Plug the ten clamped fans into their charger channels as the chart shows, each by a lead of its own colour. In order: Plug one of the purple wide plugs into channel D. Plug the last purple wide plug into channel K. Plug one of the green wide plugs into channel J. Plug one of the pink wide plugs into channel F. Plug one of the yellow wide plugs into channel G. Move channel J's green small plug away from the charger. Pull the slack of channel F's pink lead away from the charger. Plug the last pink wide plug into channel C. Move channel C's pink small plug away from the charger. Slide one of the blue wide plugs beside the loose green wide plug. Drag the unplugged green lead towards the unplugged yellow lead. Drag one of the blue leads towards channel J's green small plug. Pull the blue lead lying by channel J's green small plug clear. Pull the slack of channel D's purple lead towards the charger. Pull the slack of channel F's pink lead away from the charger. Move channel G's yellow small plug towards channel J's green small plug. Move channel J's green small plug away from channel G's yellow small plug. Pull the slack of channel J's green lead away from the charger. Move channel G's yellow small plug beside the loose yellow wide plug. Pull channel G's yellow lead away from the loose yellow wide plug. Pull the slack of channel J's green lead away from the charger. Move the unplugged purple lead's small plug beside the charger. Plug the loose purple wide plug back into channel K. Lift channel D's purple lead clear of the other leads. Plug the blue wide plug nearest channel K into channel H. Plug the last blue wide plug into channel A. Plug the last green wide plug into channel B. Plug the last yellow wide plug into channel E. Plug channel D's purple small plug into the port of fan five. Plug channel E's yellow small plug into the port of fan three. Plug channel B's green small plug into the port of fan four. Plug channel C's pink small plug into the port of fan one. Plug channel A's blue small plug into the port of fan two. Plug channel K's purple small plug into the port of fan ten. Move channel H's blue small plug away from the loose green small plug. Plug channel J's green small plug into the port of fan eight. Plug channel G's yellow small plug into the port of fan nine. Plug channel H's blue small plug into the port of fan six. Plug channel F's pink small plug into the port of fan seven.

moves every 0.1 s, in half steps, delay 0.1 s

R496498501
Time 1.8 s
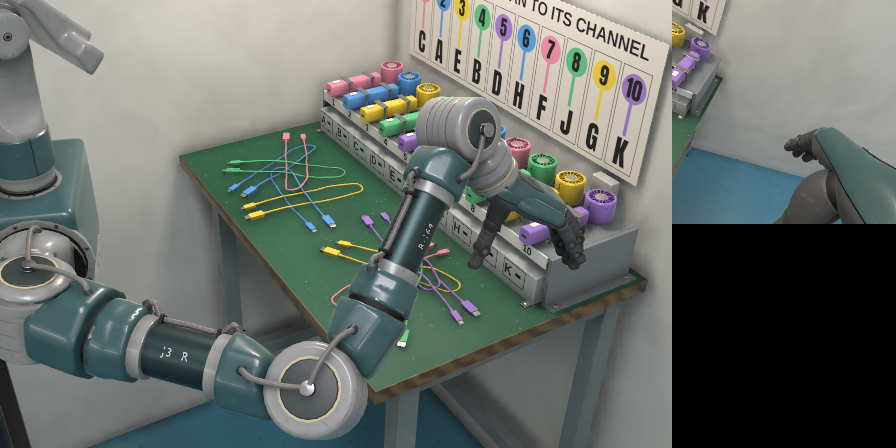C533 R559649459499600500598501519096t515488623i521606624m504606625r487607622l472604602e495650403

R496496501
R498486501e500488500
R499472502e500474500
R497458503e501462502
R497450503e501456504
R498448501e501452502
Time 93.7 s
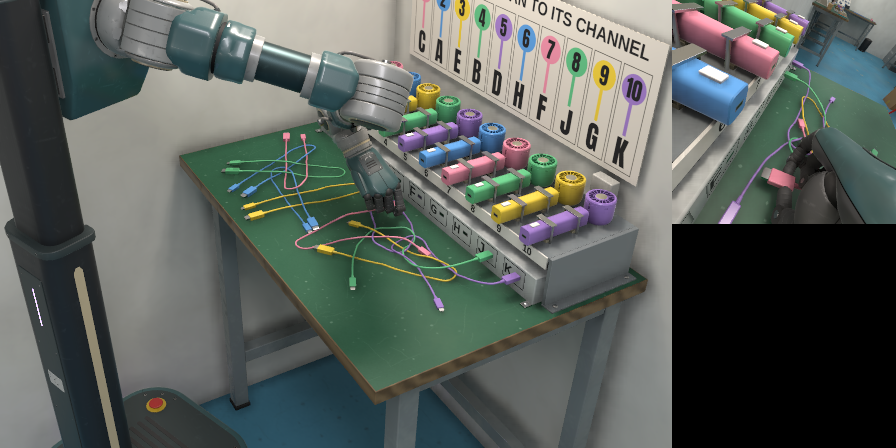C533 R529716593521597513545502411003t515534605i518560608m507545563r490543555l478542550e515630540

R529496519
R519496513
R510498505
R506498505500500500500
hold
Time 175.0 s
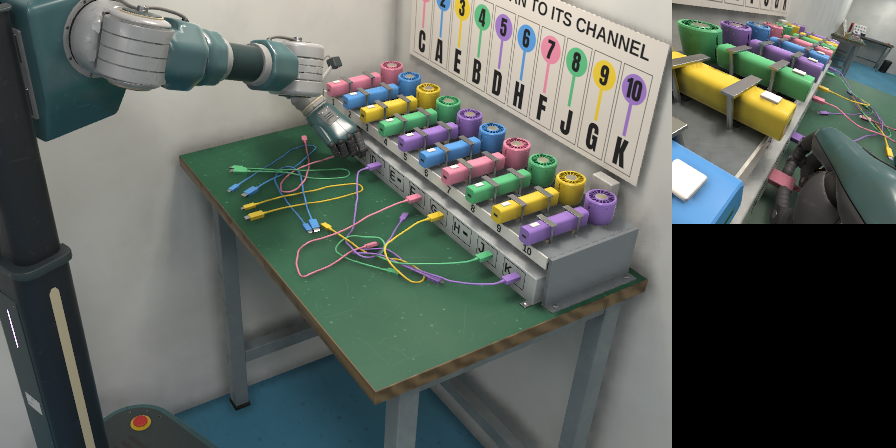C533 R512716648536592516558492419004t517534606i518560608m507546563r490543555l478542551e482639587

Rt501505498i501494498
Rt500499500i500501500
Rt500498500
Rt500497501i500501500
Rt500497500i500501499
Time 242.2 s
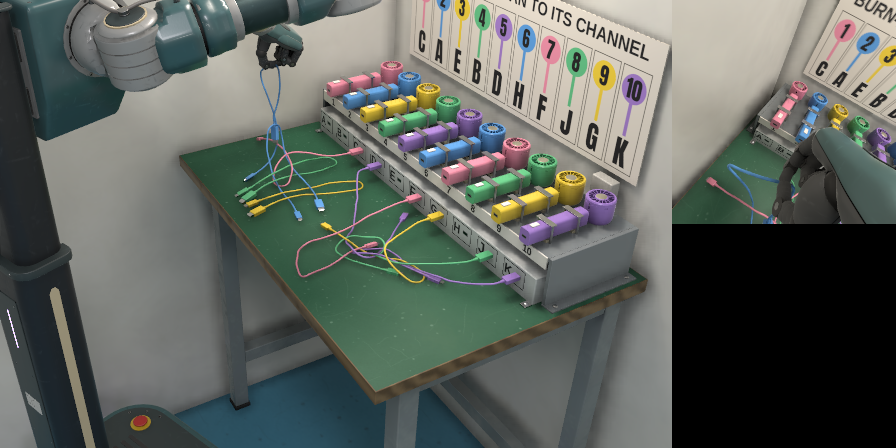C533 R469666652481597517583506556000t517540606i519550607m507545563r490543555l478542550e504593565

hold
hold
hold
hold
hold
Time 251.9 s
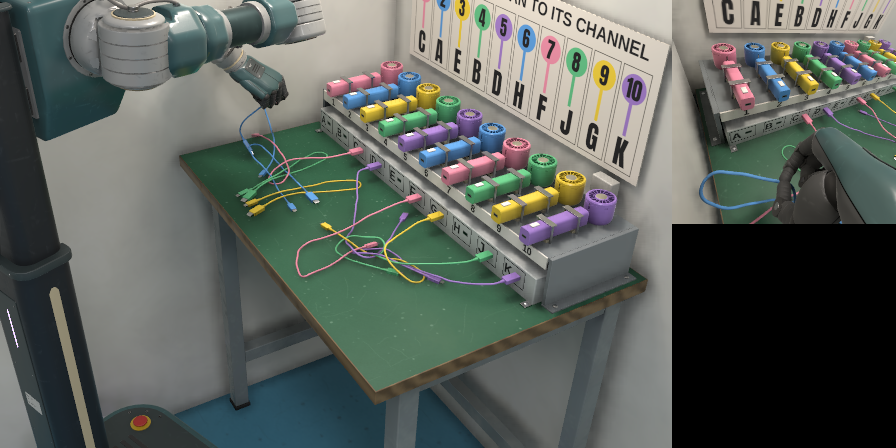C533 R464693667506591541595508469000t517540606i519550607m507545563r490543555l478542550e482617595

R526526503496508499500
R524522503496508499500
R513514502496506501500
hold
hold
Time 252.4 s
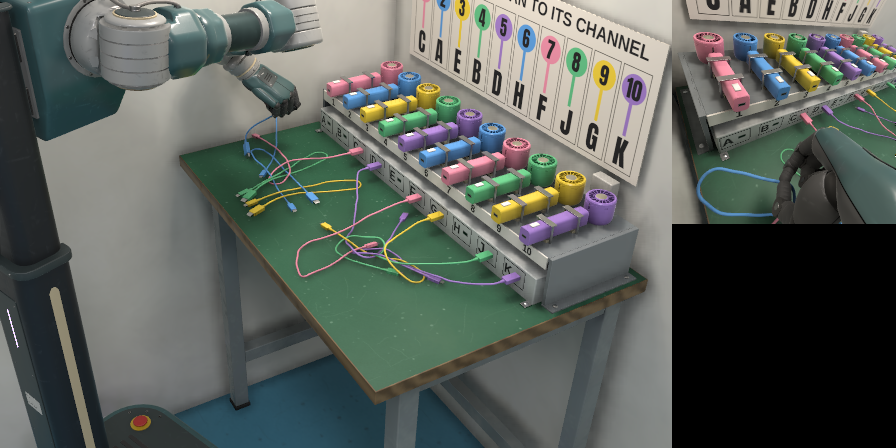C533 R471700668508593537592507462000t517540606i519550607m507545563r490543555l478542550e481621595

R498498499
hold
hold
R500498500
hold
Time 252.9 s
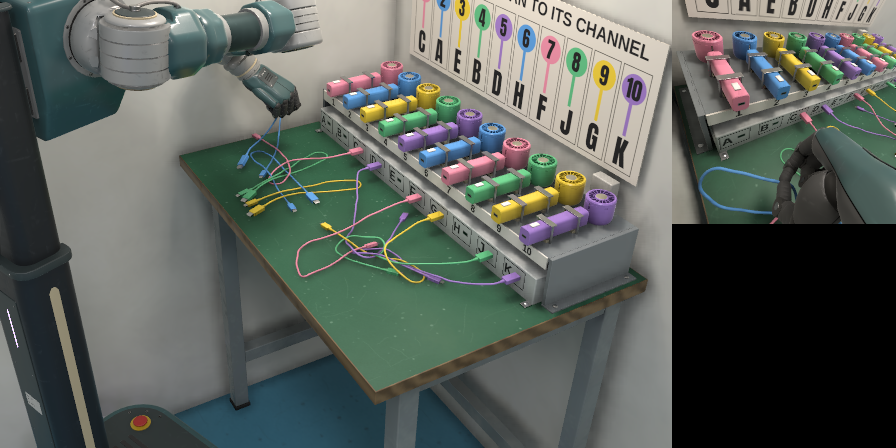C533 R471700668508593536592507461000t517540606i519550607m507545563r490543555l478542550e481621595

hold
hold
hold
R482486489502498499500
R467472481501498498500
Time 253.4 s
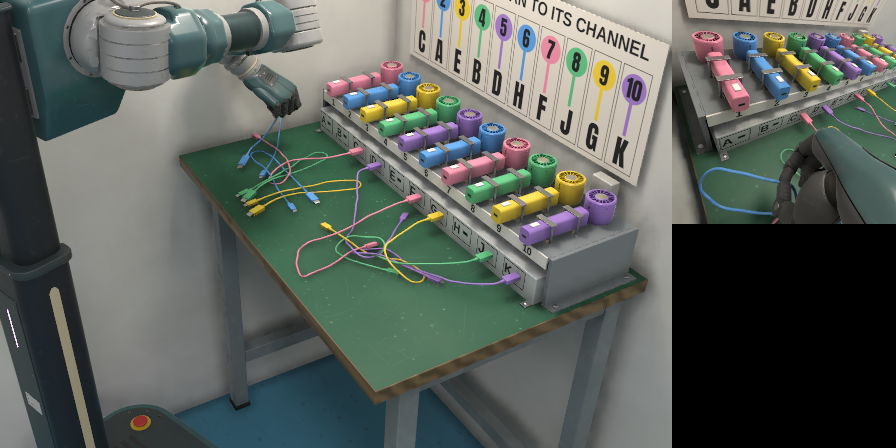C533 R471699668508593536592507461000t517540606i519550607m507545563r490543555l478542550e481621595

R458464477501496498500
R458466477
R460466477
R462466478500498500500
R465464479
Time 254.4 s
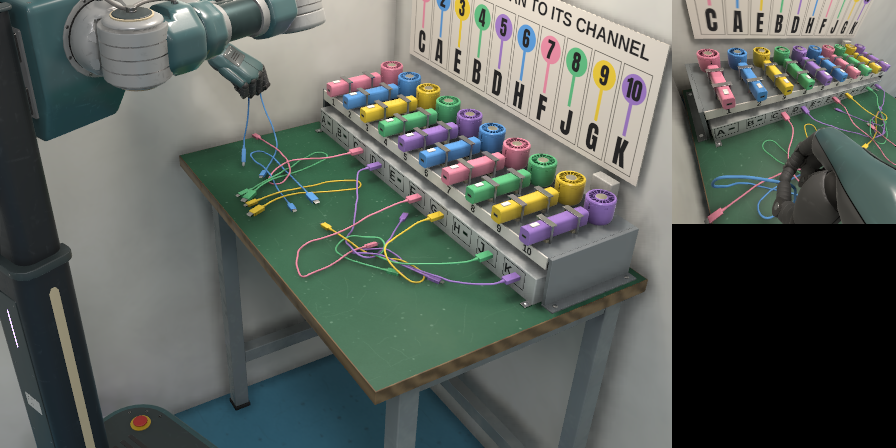C533 R455682658508592538593507465000t517540606i519550607m507545563r490543555l478542550e482611596

R501446504
R514448510499500498500
R527454519501498498500
R539462526
R547470530504498499500
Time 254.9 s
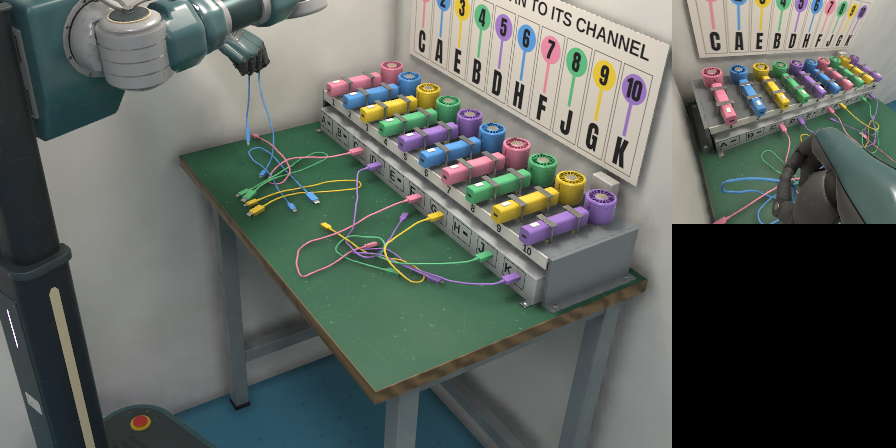C533 R456669660508592538593506465000t517540606i519550607m507545563r490543555l478542550e483604594

R551474531506498498500
R549474529506496498500
R544470527506496498500
R529462519
R516456512
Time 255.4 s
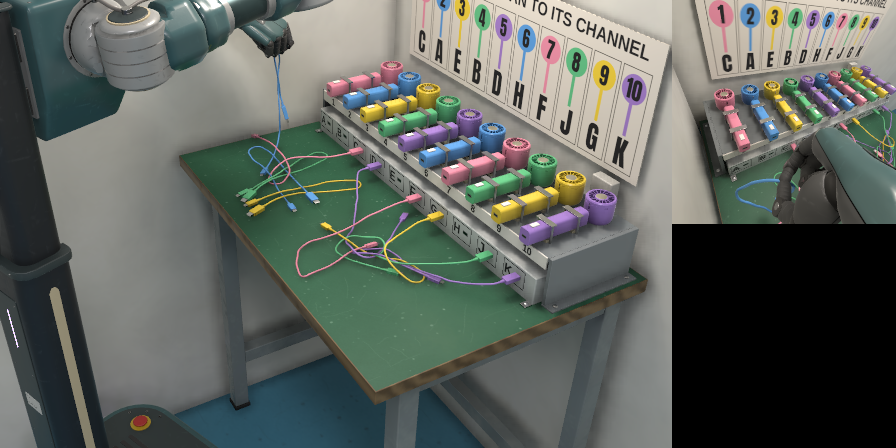C533 R469662668508591542594507468000t517540606i519550607m507545563r490543555l478542550e487600591

R506454506
R504454505
R501454504
R501458504
R499472502
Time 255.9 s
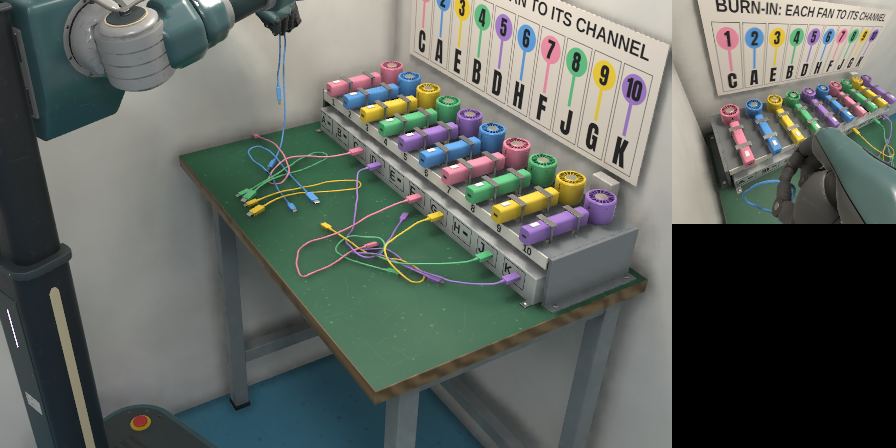C533 R472651670508590542594507468000t517540606i519550607m507545563r490543555l478542550e487594589

hold
hold
R498500499
hold
hold
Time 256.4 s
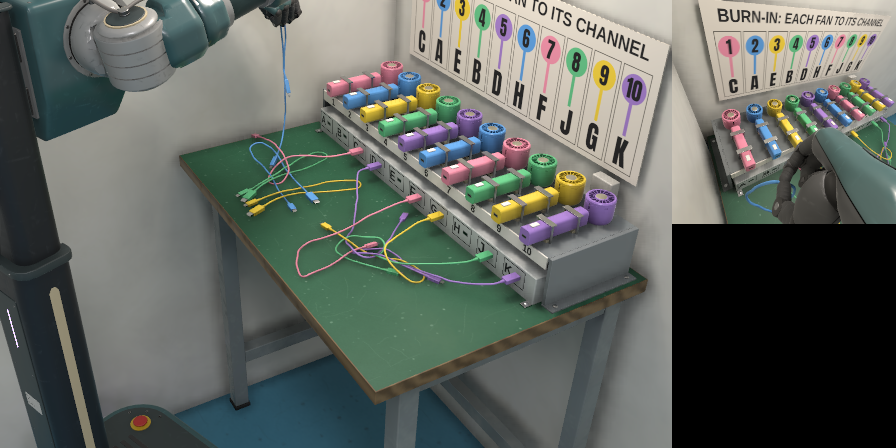C533 R472648670508590542594507468000t517540606i519550607m507545563r490543555l478542550e487592589

hold
hold
hold
hold
hold
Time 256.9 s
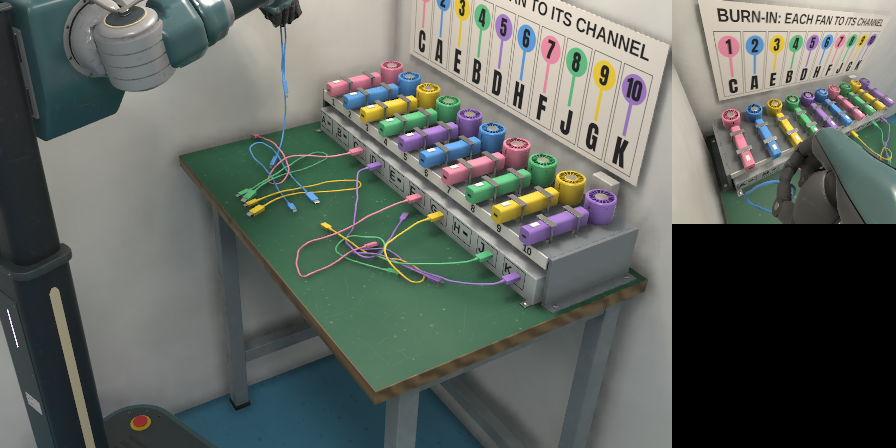C533 R473648670508590542594507468000t517540606i519550607m507545563r490543555l478542550e487592589

hold
hold
R506492505
R516486512
R521480514499500498500
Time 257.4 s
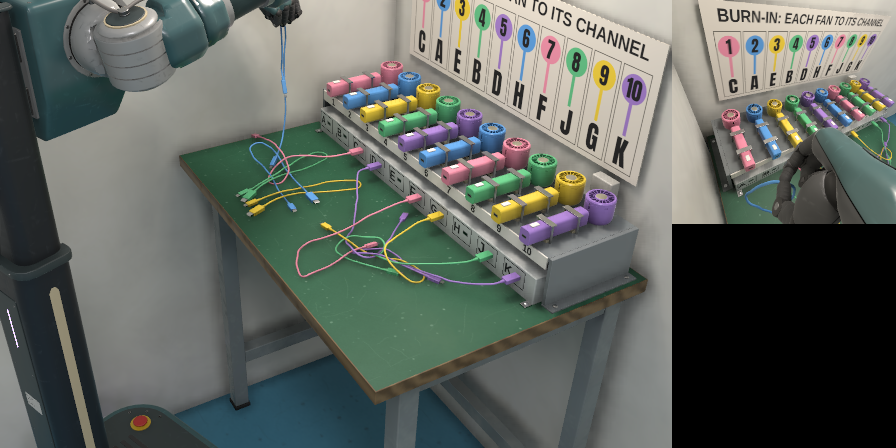C533 R473647671508590542594507468000t517540606i519550607m507545563r490543555l478542550e487592589

R519480515
R516476512
R514474510
R511472507
R508474506
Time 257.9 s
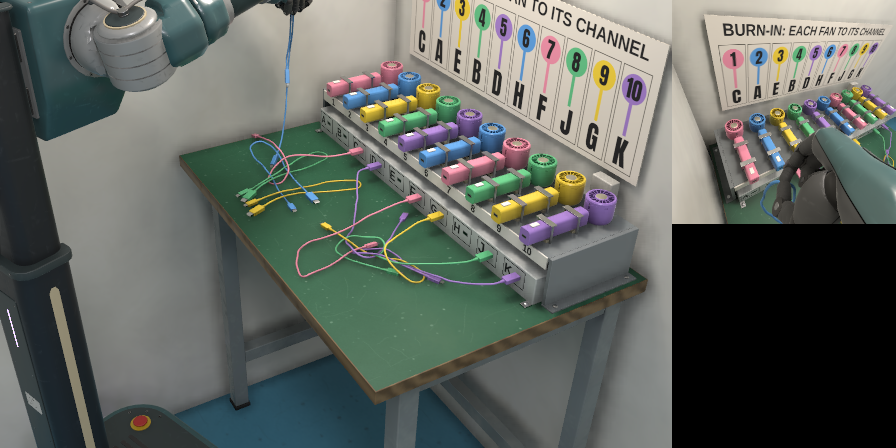C533 R479642674508590542594506468000t517540606i519550607m507545563r490543555l478542550e487589589

R506472505
R506474505
R502482501
hold
hold
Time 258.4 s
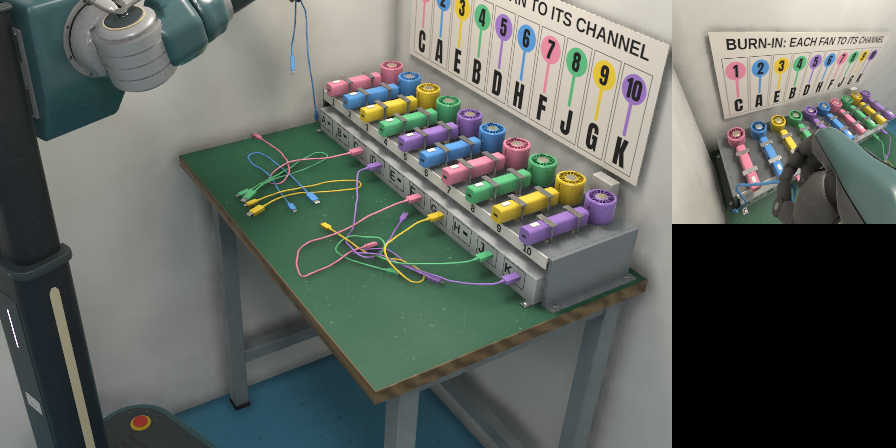C533 R481636675508590542595506468000t517540606i519550607m507545563r490543555l478542550e486587588

hold
hold
hold
hold
hold
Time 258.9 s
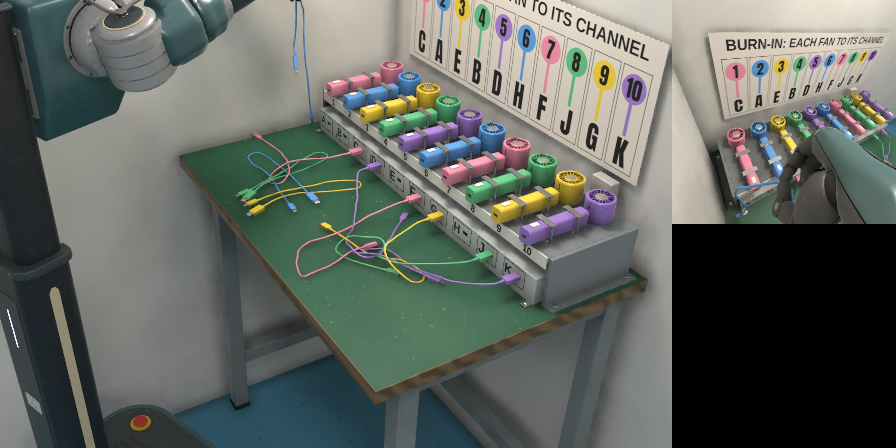C533 R481636675508590542595506468000t517540606i519550607m507545563r490543555l478542550e486587588

hold
hold
hold
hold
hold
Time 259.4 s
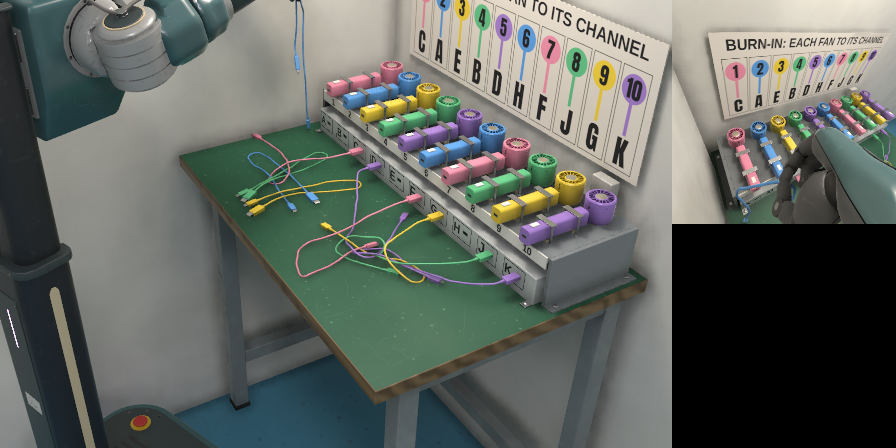C533 R481636675508590542595506468000t517540606i519550607m507545563r490543555l478542550e486587588

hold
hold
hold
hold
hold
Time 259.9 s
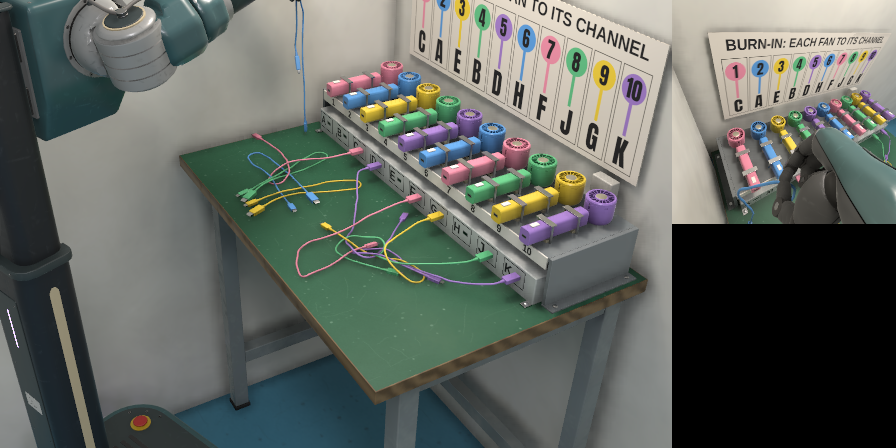C533 R481636675508590542595506468000t517540606i519550607m507545563r490543555l478542550e486587588

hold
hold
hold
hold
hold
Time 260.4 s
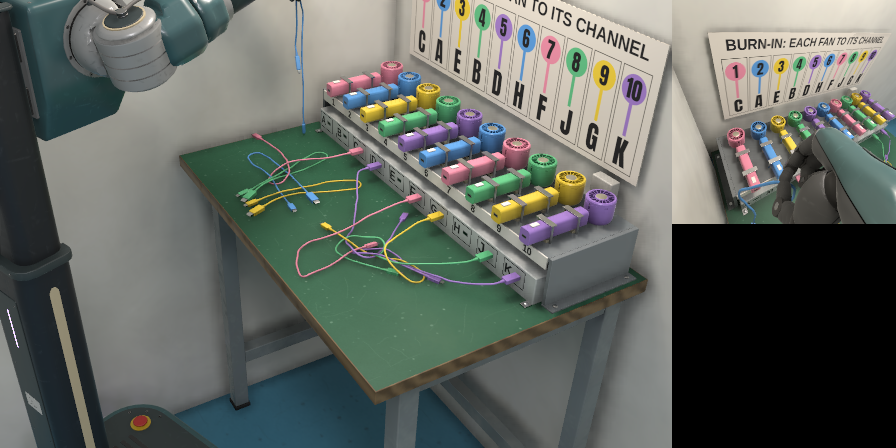C533 R481636675508590542595506468000t517540606i519550607m507545563r490543555l478542550e486587588

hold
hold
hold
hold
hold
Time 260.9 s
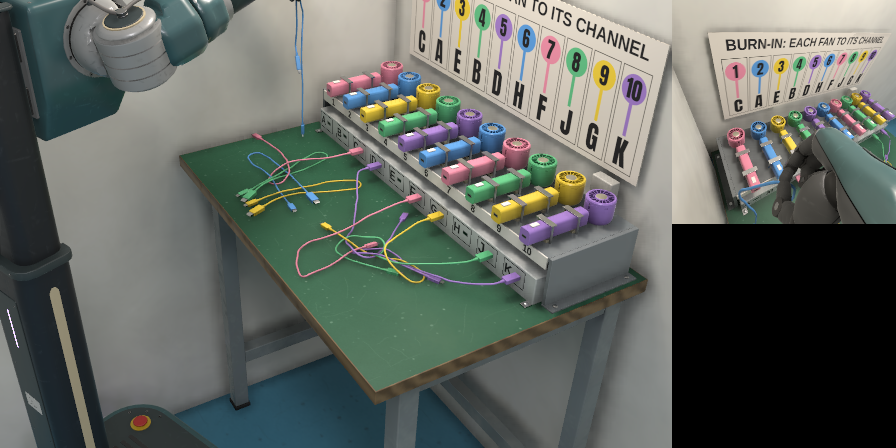C533 R481636675508590542595506468000t517540606i519550607m507545563r490543555l478542550e486587588

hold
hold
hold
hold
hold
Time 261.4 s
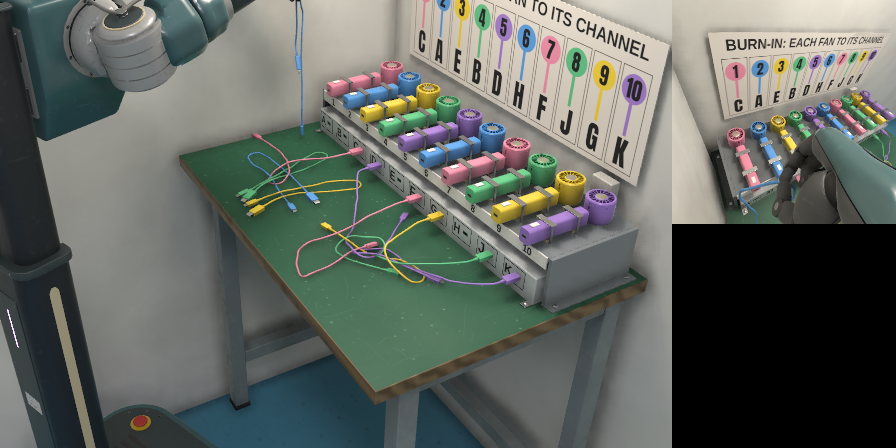C533 R481636675508590542595506468000t517540606i519550607m507545563r490543555l478542550e486587588

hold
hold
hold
R493488483500502500500
R488476468500504500500
R487466456500506500500
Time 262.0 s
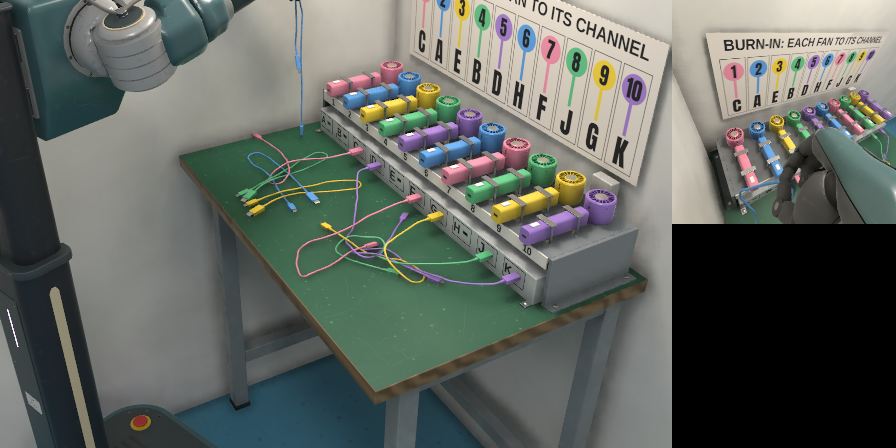C533 R480635673509590542594506467000t517540606i519550607m507545563r490543555l478542550e487586588

R488466453500506500500
R493470448500508500500e512468471
R499472442500510500500e507448462
R510476430500510500500t502512493i503489493e507430446
R524480420502512499500t502514491i503488491e514438435
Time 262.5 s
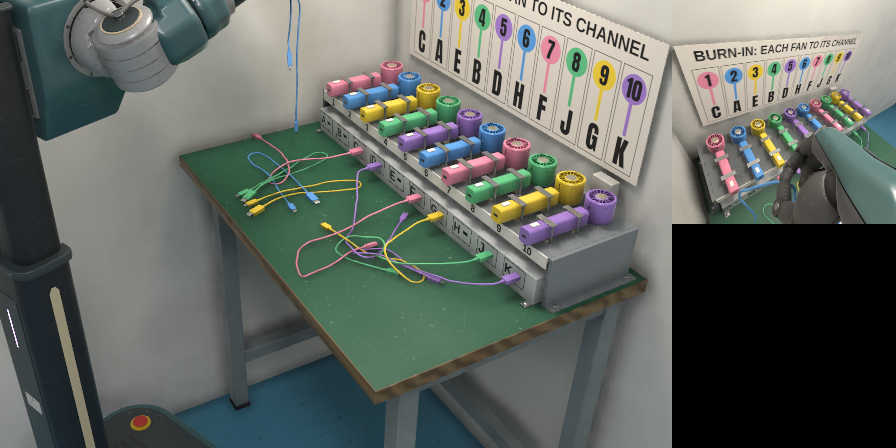C533 R480627660512590542592507461000t517540606i519550607m507545563r490543555l478542550e490578580

R535486414504514499500t502516490i503486490e527464429
R540490413504514499500t503518488i504484488e528474427
R543494414501512498500t503519486i504483486e522472422
R543492414501512498500t503520486i504482486e522480420
R540492413503512497500t503519487i504483487e528496419
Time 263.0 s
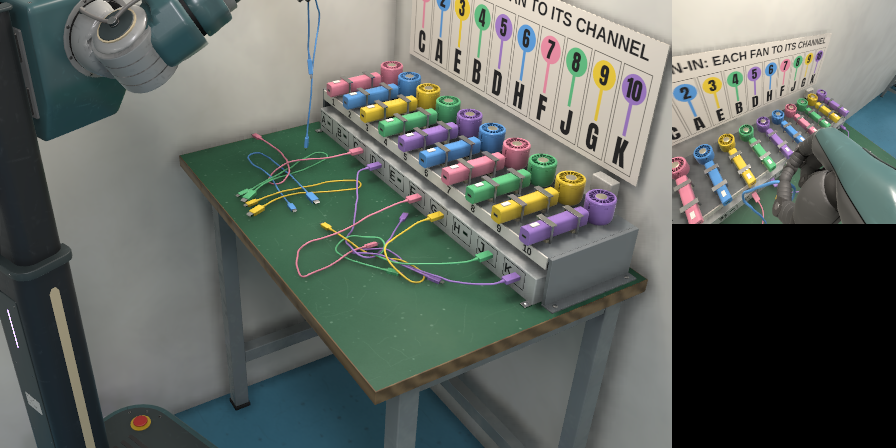C533 R490624638518588543587507451000t517541606i520550607m507545563r490543555l478542550e495566561

R540492413503512497500t503517489i504485489e529506416
R543492414t502513491i503487491e527510408
R543494414502502499500t502515490i503486490
R545494413502496499500t503517488i504484488
R545498413501492498500t503519487i504483486
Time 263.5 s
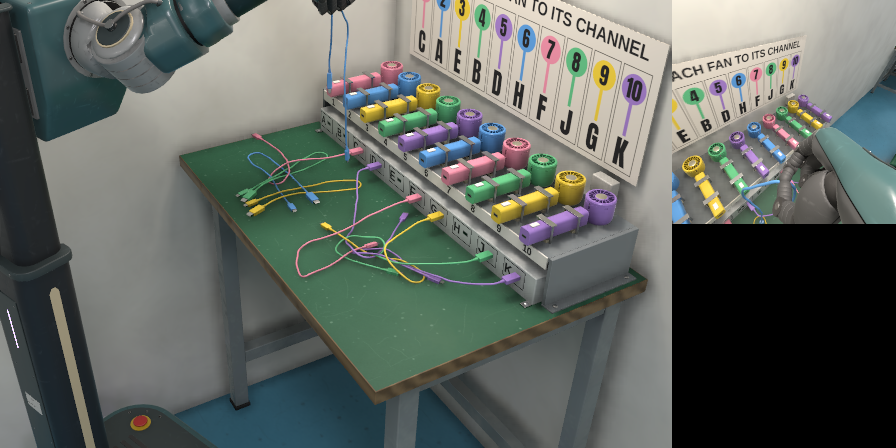C533 R501622618521587545584507446000t517541606i519550607m507545563r490543555l478542550e502568538

R545498413499486498500t503520486i504482486
R545498413500482500500
R545498415500478500500
R547500415499478498500
R547500415499480498500
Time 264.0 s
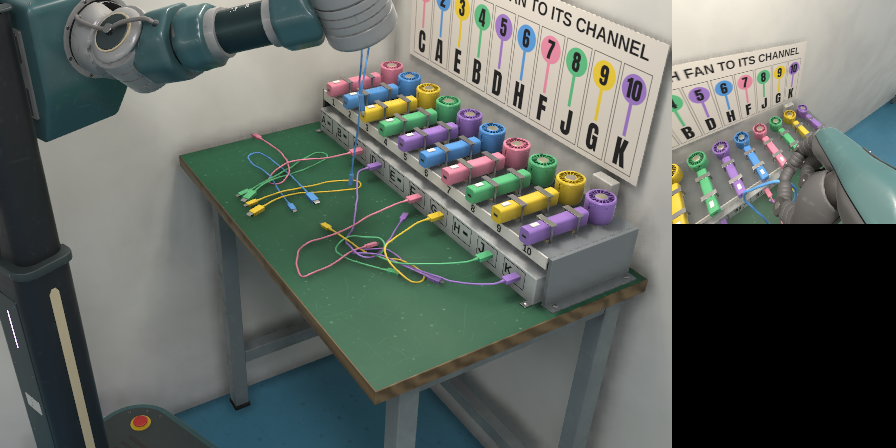C533 R515622594514586548591507460000t517541606i520550607m507545563r490543555l478542550e505582505

R545500413499480498500
R543498414498482501500
R541498414498486501500
R537500416496492501500
R531502417
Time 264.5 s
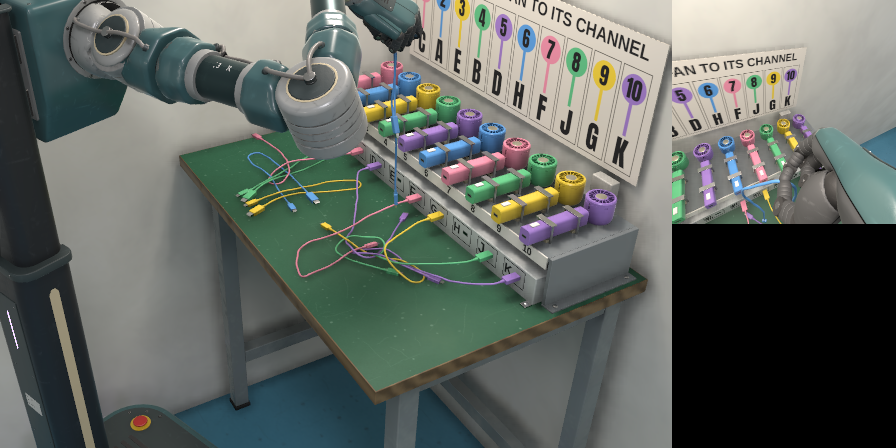C533 R526622572506587549596508474000t517541606i520550607m507545563r490543555l478542550e496606479

R525502417494502502500
R521502416492508502500e464556471
R517502419492514502500t503518488i504483487e471552481
R515502420492516502500t503516490i503485489
R514502421490518503500t503518488i504483487
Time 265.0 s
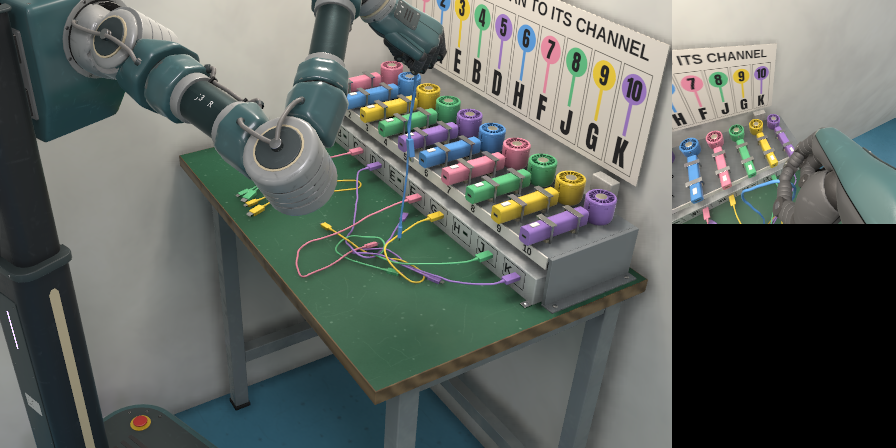C533 R533623550507589545595508469000t517541606i520550607m507545563r490543555l478542550e486621470

R513502419490518503500t503520486i504482485
R514502421490518503500
R514504421490518503500t503518488i504483487e468506476
R514504421490518503500t504519487e461492468
R514504421492518502500t503515490i503486489m500500499e459488467
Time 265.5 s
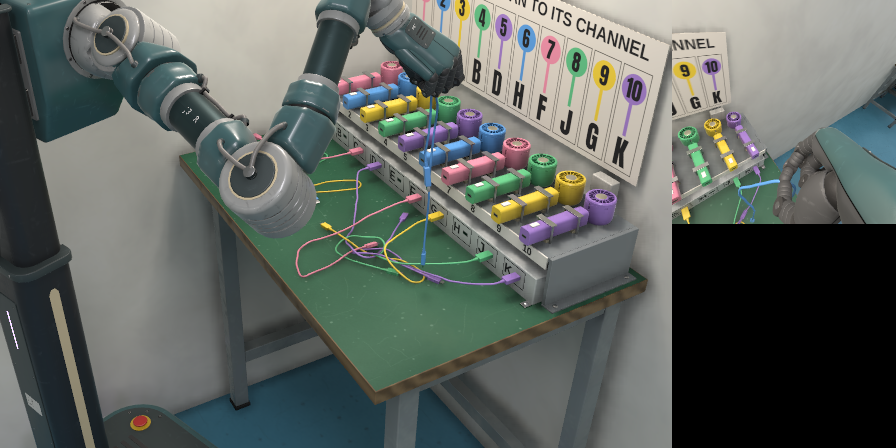C533 R538624529511593536588508454000t517541606i520550607m507545563r490543555l478542550e479627465

R512504423492518502500t502511494i502489493e462486472
R511506428493516504500t502509495i502491494e462482472
R508510437493514504500e465482475
R504514444494514502500e463484476
R500516452494512502500m499500501e464484477
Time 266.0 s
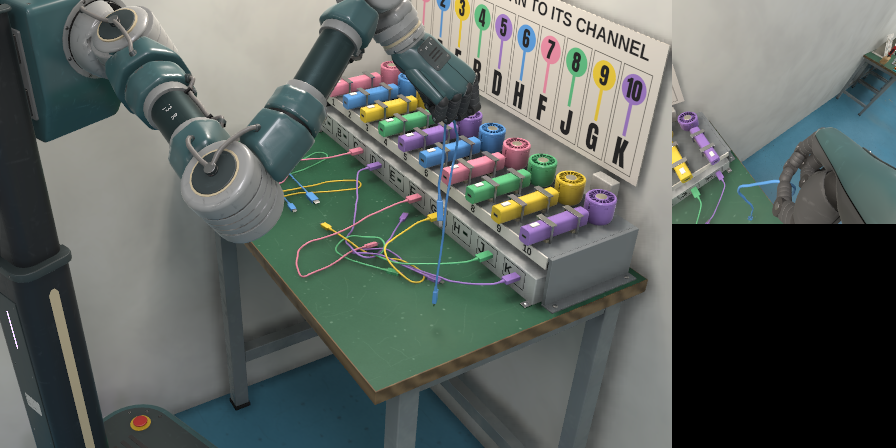C533 R541627510512595529581507442000t517541606i519550607m507545562r490543555l478542550e470623457

R497516457496510501500e462482478
R497518463496508501500
R498520465496508501500
R498520465497508503500
R496518468497508503500
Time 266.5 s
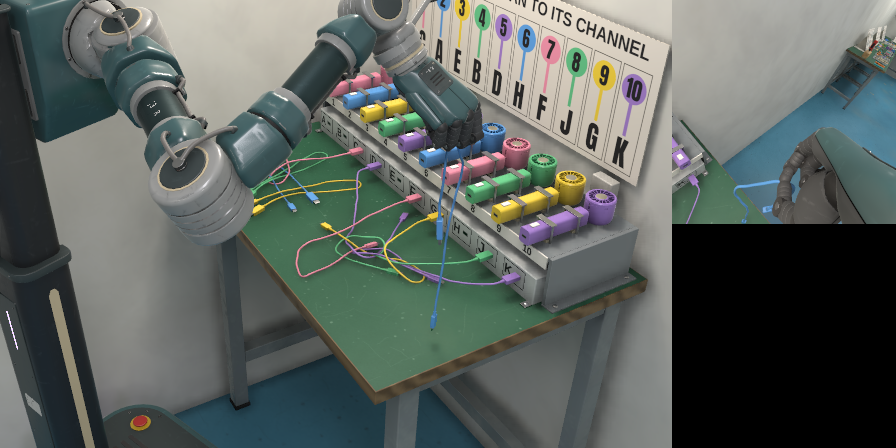C533 R541632499513596525575506435000t517541606i519550607m506545563r490543555l478542550e461620453

R496510480
R498504494
hold
hold
hold
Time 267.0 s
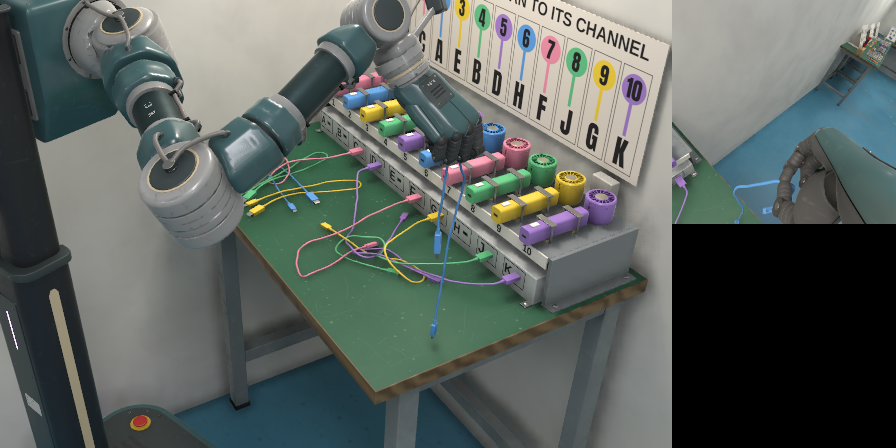C533 R541634495513596523574507433000t517541606i519550607m506545563r490543555l478542550e459621452

hold
R497498505
hold
R497498505
hold
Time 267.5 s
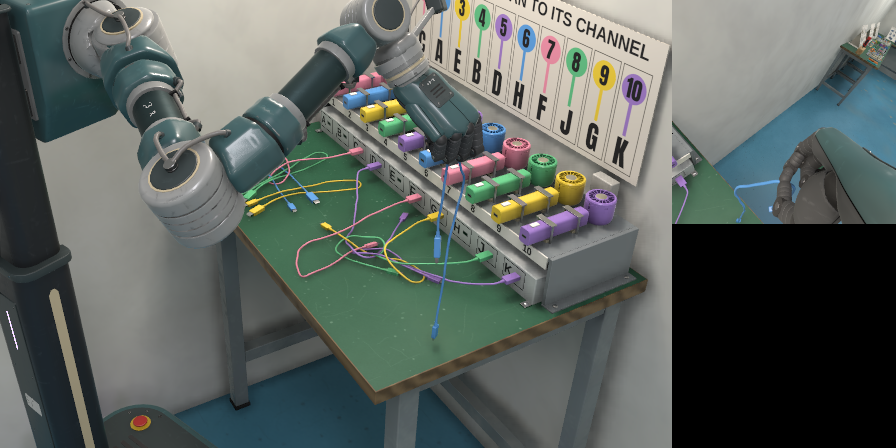C533 R541634495513596523574507433000t517541606i519550607m506545563r490543555l478542550e459621452

hold
hold
hold
hold
hold
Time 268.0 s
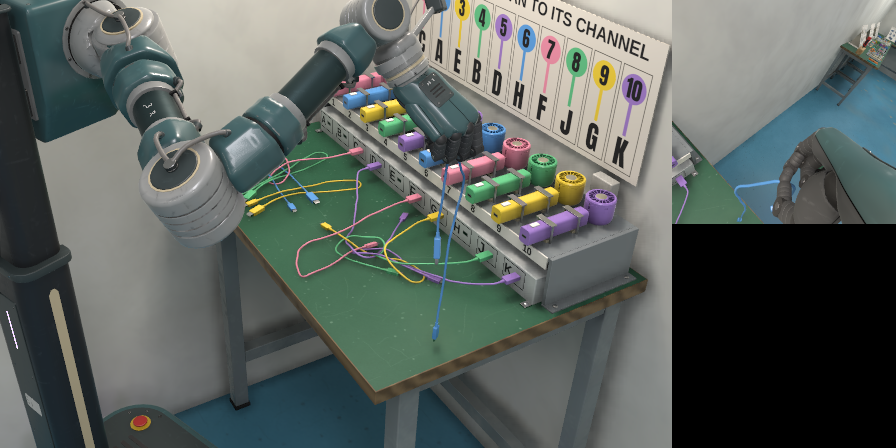C533 R541634495513596523574507433000t517541606i519550607m506545563r490543555l478542550e459620452

hold
R498510499500504500500
R499522496500506500500
R498530494498506501500e491508498
R496532493498506501500
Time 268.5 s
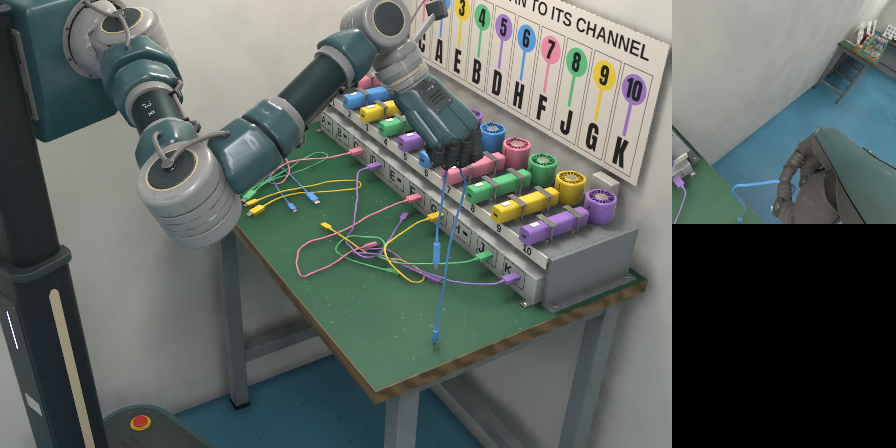C533 R541636495513596523572507431000t517541606i519550607m506545563r490543555l478542550e458621451

R489532493498508501500
R485532492498512501500
R479532492499514502500
R474534491499516502500
R470534492499516502500e479508494
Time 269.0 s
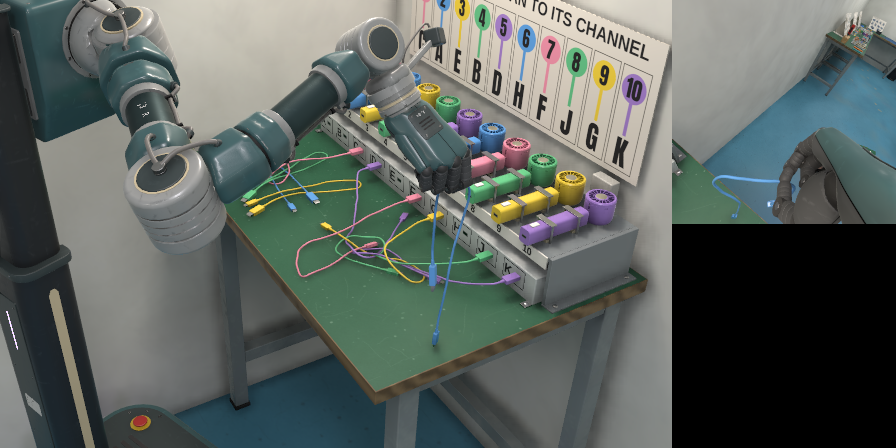C533 R538645492514597520565507424000t517541606i519550607m506545563r490543555l478542550e454622450

R469532493499516502500e482512497
R470532492499518502500
R471532494499518502500e484492494
R471536500499518502500e484476490
R473538508499518502500e496476495
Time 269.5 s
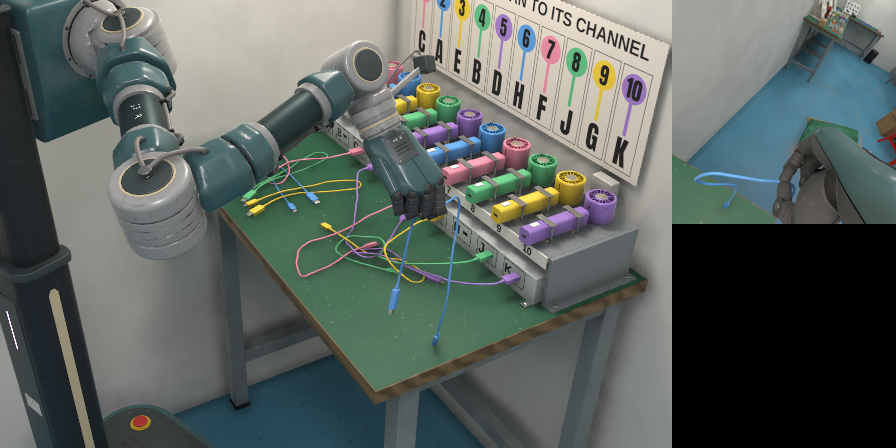C533 R531654490515597517552507415000t517541606i519550607m506545563r490543555l478542550e449623449

R476540518499516502500e511476501
R481540527499516502500e521472502
R483542532499516502500
R483542534499516502500
R486540536498514501500e541482511
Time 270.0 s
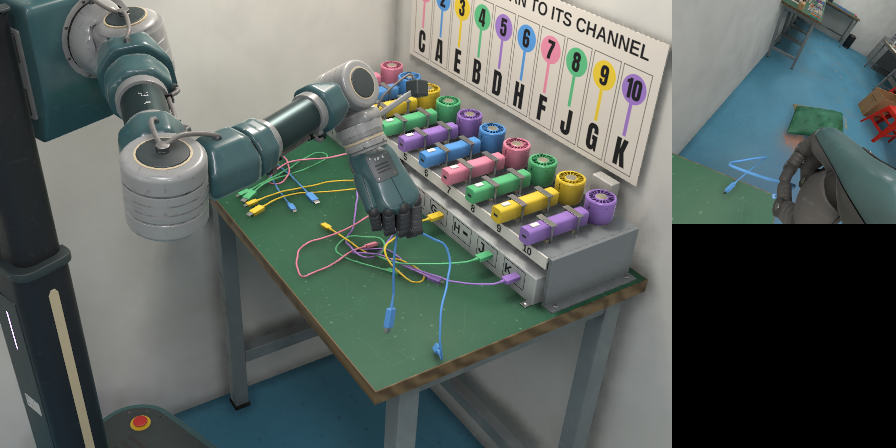C533 R525665495516598514539507408000t517541606i519550607m506545563r490543555l478542550e452616449

R486540536498514501500e546474513
R483540534501514502500
R483540534501516502500
R483540534501516502500
R485540534499514502500
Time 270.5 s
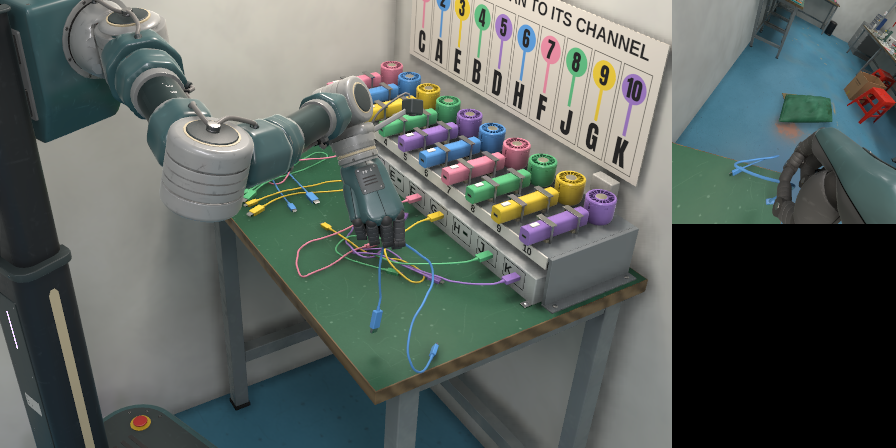C533 R521675503517598511526506404000t517541606i519550607m506545563r490543555l478542550e463612453

R485540534499514502500
R485536532499514502500
R490522522
R494508508
hold
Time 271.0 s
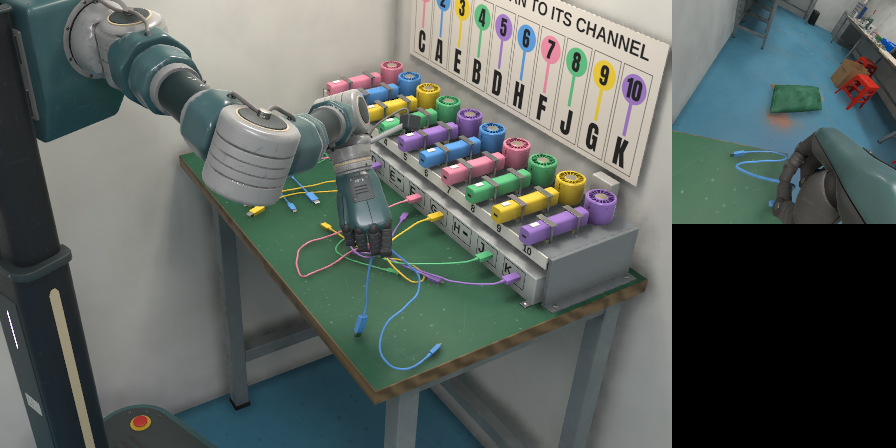C533 R519684510516598508516505401000t517541606i519550607m506545563r490543555l478542550e475612459

hold
hold
hold
hold
hold
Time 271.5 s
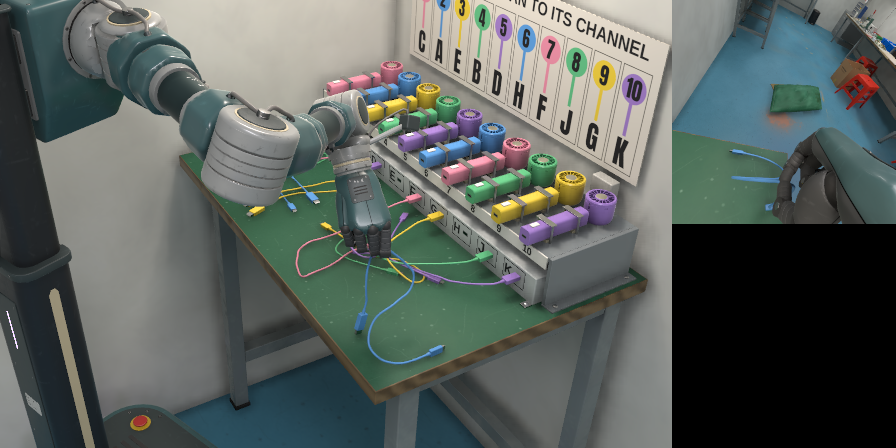C533 R519684509516598508516506402000t517541606i519550607m506545563r490543555l478542550e475612459

hold
hold
hold
hold
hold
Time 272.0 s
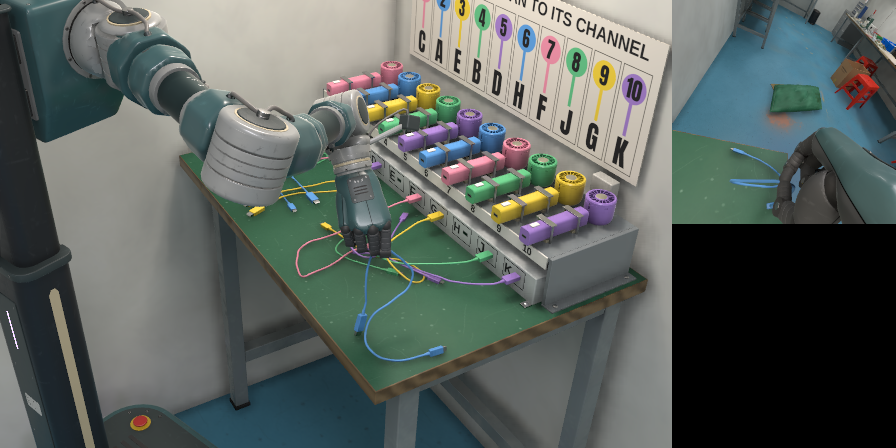C533 R519684509516598508516506402000t517541606i519550607m506545563r490543555l478542550e475612459

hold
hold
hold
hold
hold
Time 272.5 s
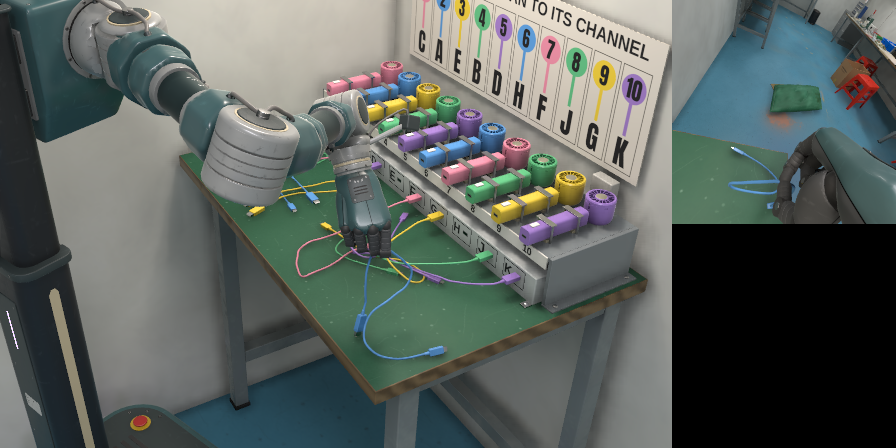C533 R519684509516598508516506402000t517541606i519550607m506545563r490543555l478542550e475612459

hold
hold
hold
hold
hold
